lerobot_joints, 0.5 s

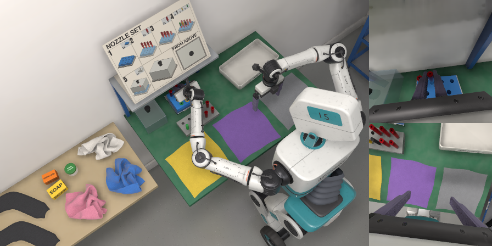R joints 128 16 -93 92 -53 97 -103, 371 -24 175, 0 0 -100, 0 -100 0, 128. L joints 85 34 -70 72 50 -64 39, 763 243 86, 77 0 -64, 0 -100 0, 18. Torso joints 194. Base. Camera -244 720 1763, 42 -20 -88, -58 -81 -9
{"right_j1.pos": 128.2, "right_j2.pos": 16.3, "right_j3.pos": -92.5, "right_j4.pos": 91.7, "right_j5.pos": -53.0, "right_j6.pos": 96.9, "right_j7.pos": -103.1, "right_grip.pos": 100, "left_j1.pos": 84.6, "left_j2.pos": 33.7, "left_j3.pos": -69.9, "left_j4.pos": 71.8, "left_j5.pos": 50.0, "left_j6.pos": -64.1, "left_j7.pos": 39.3, "left_grip.pos": 14, "t1.pos": 193.7, "forward.pos": 0.0, "left.pos": 0.0, "turn_left.pos": 0.0}

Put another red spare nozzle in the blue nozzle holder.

{"right_j1.pos": 128.2, "right_j2.pos": 16.3, "right_j3.pos": -92.5, "right_j4.pos": 91.7, "right_j5.pos": -53.0, "right_j6.pos": 96.9, "right_j7.pos": -103.1, "right_grip.pos": 100, "left_j1.pos": 82.4, "left_j2.pos": 34.1, "left_j3.pos": -70.2, "left_j4.pos": 72.4, "left_j5.pos": 48.4, "left_j6.pos": -62.5, "left_j7.pos": 40.4, "left_grip.pos": 9, "t1.pos": 193.7, "forward.pos": 0.0, "left.pos": 0.0, "turn_left.pos": 0.0}
